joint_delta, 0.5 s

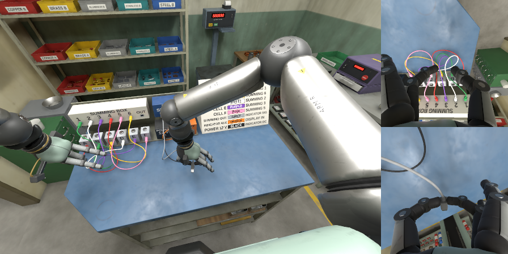R joints 105 10 -121 104 -70 11 -72, 457 -90 933, -5 -20 -98, -31 -93 21, 8, tips 0 -15 128, 23 77 145, 0 11 130, -23 79 145. L joints 112 69 -110 120 -77 0 41, 491 342 1035, 21 -4 -98, 17 98 -1, 24, tips 0 22 144, 23 -101 131, 0 -20 147, -23 -102 129. Torso joints 788. Base. Camera 134 -13 1516, 68 -13 -72, -19 -98 0

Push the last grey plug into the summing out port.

R482560550542491413945492t500516489i500500500m500475481r500500500 L501500500500500501500501t500501500i500498498m500500500r500500501
